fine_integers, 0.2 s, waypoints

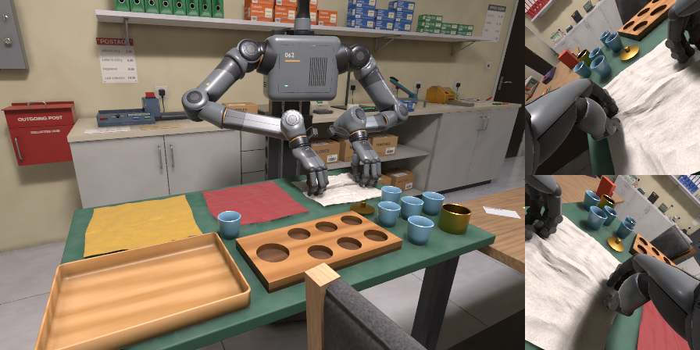R 479 -60 16, -1 5 -100, 95 31 1, 19, tips 17 31 123, 25 65 124, 6 69 124, -14 63 121. L 437 115 16, 1 -4 -100, -98 -20 0, 13, tips 18 -36 121, 25 -63 123, 6 -68 124, -14 -64 121. Base. Camera 1339 -378 381, -93 16 -34, 17 99 1
47893,-5984,1575,-18202,-25130,-545,1920,1719,3146,12252,2521,6542,12388,560,6889,12362,-1397,6258,12096,43666,11546,1573,24151,-19693,489,1269,1763,-3613,12093,2499,-6284,12292,560,-6780,12369,-1412,-6437,12130,0,0,0

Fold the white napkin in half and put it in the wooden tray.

47688,-6107,1161,-18191,-25031,-444,2123,1691,2915,12317,2514,6568,12387,560,6720,12460,-1414,6246,12098,43520,11528,1297,24127,-19663,408,1366,1742,-3462,12173,2516,-6326,12396,560,-6536,12334,-1418,-6297,12130,-4,0,0
